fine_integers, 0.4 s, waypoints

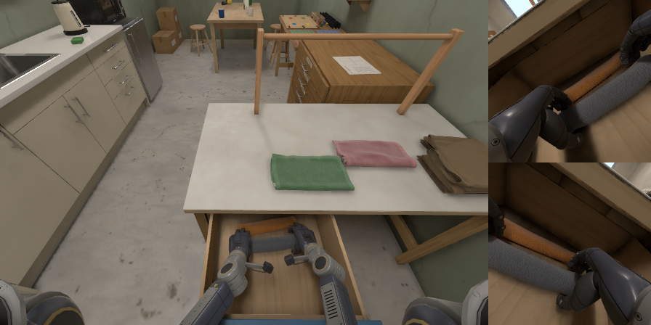R 398 -197 614, 17 15 -97, 98 1 18, 62, tips 15 8 124, 21 85 125, 4 86 125, -12 86 121, -28 88 109. L 377 -12 613, 17 -15 -97, -98 -1 -17, 62, tips 15 -8 124, 21 -85 125, 4 -85 125, -12 -86 122, -27 -88 109. Base. Head 0 48. Camera 110 -1 1415, 67 0 -74, 0 -100 0
39842,-19711,61394,21721,22179,3613,6213,1505,830,12411,2079,8495,12508,385,8591,12506,-1241,8577,12141,-2762,8839,10908,37663,-1226,61267,-21888,21990,-3601,6244,1477,-787,12419,2063,-8527,12545,390,-8536,12524,-1248,-8618,12155,-2730,-8813,10942,0,0,0,1,8376

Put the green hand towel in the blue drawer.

39786,-19713,64758,21724,22173,3612,6268,1544,806,12395,2087,8544,12590,402,8656,12492,-1207,8632,12172,-2749,8837,10909,37661,-1256,64727,-21871,22117,-3608,6250,1463,-748,12376,2117,-8604,12501,451,-8615,12466,-1246,-8631,12128,-2797,-8831,10937,6,1,0,12,8382
